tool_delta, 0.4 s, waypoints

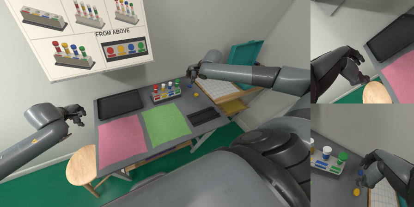R 237 460 583, 1 100 0, -16 0 99, 42, tips 17 17 123, 26 76 125, 6 76 125, -13 41 64. L -384 490 290, 0 100 0, 38 0 -92, 48, tips 17 -15 124, 26 -79 125, 6 -79 124, -13 -40 67. Base. Head -22 51. Camera 1411, 0 78 63, 100 0 0

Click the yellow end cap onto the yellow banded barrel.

R421476601501499505499t500500500i500500500m500500500r500500503 L500500500500500500501t500501500i500500500m500500500r500500500 B500500500
